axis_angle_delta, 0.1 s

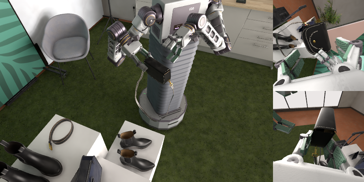R 455 -435 437, 74 44 -51, 39 -90 -22, 44. L 470 -329 479, 37 -84 -40, 16 -37 92, 106. Camera 1056 -718 1021, -60 22 -77, 36 93 -2

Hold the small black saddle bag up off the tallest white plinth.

right position: 0.0 0.0 0.1; rotation: 0.46 -0.89 0.02 0.3; gripper: 3.5
left position: 0.0 0.0 0.0
